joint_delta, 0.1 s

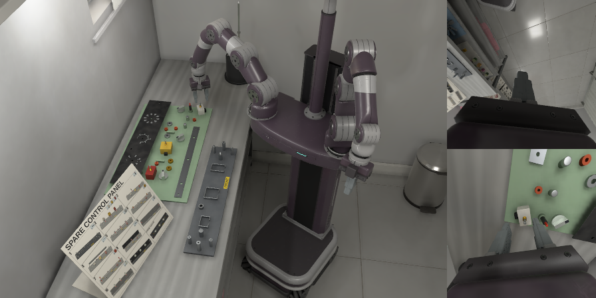R joints 99 44 16 91 0 30 28, -7 -610 916, 0 1 -100, 80 -60 0, 46. L joints 38 -13 13 130 12 42 -47, 287 330 1143, 22 0 -98, 0 100 0, 0. Torso joints 769. Base. Camera 1307 664 2309, -55 -47 -69, -63 78 -3

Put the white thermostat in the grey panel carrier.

R495513502490500495509500 L499500500500500500501500 B500500500
